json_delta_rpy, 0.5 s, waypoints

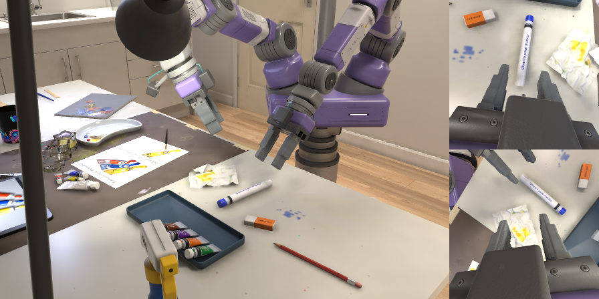R 551 -343 159, 0 48 -88, 100 0 0, 45. L 555 -220 72, 43 -51 -74, -77 -64 0, 45. Camera 1417 -284 489, -91 -4 -41, -4 100 -2

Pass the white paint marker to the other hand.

{"right": {"position": {"x": 0.1, "y": -0.1, "z": 0.0}, "rotation": {"roll": -0.1, "pitch": 0.1, "yaw": -0.1}}, "left": {"position": {"x": 7.6, "y": -8.4, "z": -52.7}, "rotation": {"roll": -0.1, "pitch": -0.4, "yaw": 0.0}, "grip": 0.49}}
